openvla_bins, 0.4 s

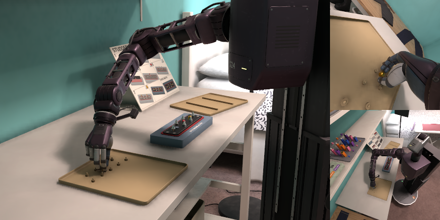R -170 155 1124, 0 96 27, -20 27 -94, 19, tips 12 24 104, 20 55 105, 6 56 105, -8 34 55, -18 34 49. Base. Camera 475, 0 -96 -27

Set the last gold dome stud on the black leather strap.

128 128 128 128 128 128 33 129 131 128 128 125 128 128 123 128 128 128 128 129 127 129 128 128 128
